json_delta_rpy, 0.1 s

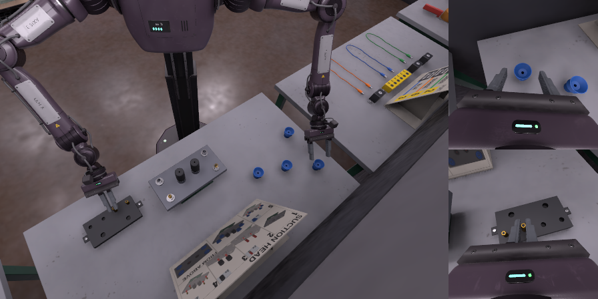R 585 -276 58, 72 24 -65, 32 -95 0, 10. L 459 577 73, 76 8 -65, 10 -99 0, 68. Base. Camera 843 54 923, -47 12 -88, 13 99 6

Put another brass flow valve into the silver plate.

{"right": {"position": {"x": -4.9, "y": 12.2, "z": 12.2}, "grip": 0.00}}
